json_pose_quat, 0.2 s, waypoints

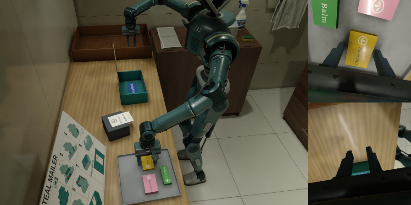R 449 -277 183, 0 0 -100, -100 -7 0, 30. L 434 541 19, 0 0 -100, 100 6 0, 66. Base. Camera 505 1235 986, -10 -75 -66, -99 13 1
{"right": {"position": [0.449, -0.277, 0.183], "rotation": [0.000, 0.732, -0.681, -0.002], "gripper": 0.030}, "left": {"position": [0.434, 0.541, 0.019], "rotation": [0.000, 0.687, 0.727, 0.001], "gripper": 0.066}, "base": [0.000, 0.000, 0.000]}

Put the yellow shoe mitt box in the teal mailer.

{"left": {"gripper": 0.063}}
